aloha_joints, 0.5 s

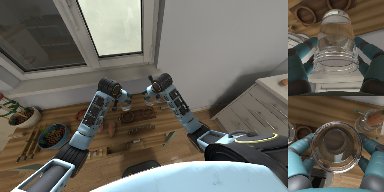R joints 16 16 -18 116 15 -100 106, 511 -173 269, 45 6 -89, 15 -99 1, 65, tips 19 -40 131, 19 41 131, -19 40 131, -19 -39 131. L joints 32 2 -37 98 17 -98 -74, 519 4 268, 35 -18 -92, 44 90 -1, 61, tips 19 38 130, 19 -39 131, -19 -41 131, -19 41 131. Torso joints 832. Base. Camera 129 -21 766, 60 -17 -78, -27 -96 0
[0.556, 0.040, -0.650, 1.705, 0.297, -1.714, -1.289, 0.54, 0.019, 0.038, 0.130, 0.019, -0.039, 0.131, -0.019, -0.041, 0.131, -0.019, 0.041, 0.131, 0.285, 0.271, -0.318, 2.032, 0.254, -1.739, 1.850, 0.58, 0.019, -0.040, 0.131, 0.019, 0.041, 0.131, -0.019, 0.040, 0.131, -0.019, -0.039, 0.131, 0.832, 0.000, 0.000, 0.000]

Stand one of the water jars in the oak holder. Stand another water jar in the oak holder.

[0.470, 0.081, -0.693, 1.619, 0.264, -1.534, -1.298, 0.41, 0.018, 0.012, 0.125, 0.019, 0.004, 0.117, -0.019, 0.004, 0.117, -0.019, -0.004, 0.117, 0.181, 0.266, -0.346, 1.923, 0.205, -1.546, 1.842, 0.45, 0.019, -0.012, 0.125, 0.021, -0.003, 0.118, -0.017, -0.003, 0.118, -0.017, 0.004, 0.117, 0.833, 0.000, 0.000, 0.000]
